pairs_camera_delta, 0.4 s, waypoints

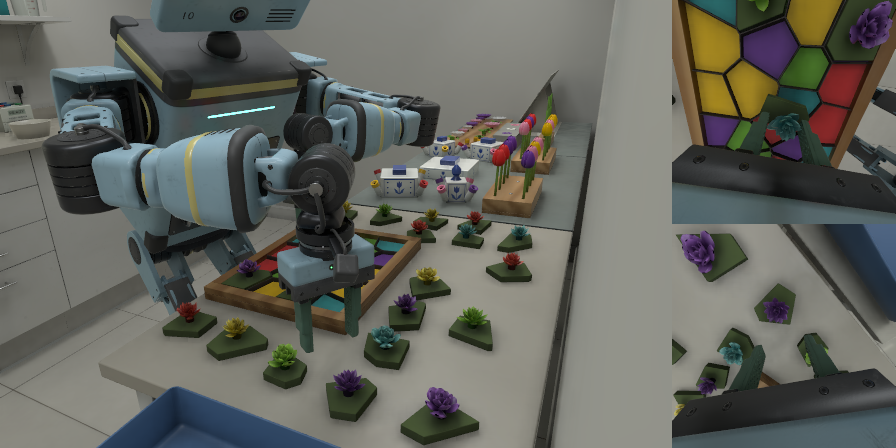R -8 142 628, 3 93 36, -87 20 -44, 55. L -42 28 963, 5 93 35, -84 -15 51, 41. Base. Camera 432, -4 -94 -35

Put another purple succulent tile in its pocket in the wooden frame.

R: position x=+21 y=+17 z=-30 rotation rx=-0.6 ry=-4.9 rz=-1.9 | L: position x=-26 y=+1 z=-2 rotation rx=-0.5 ry=-9.9 rz=-3.4 grip=-2
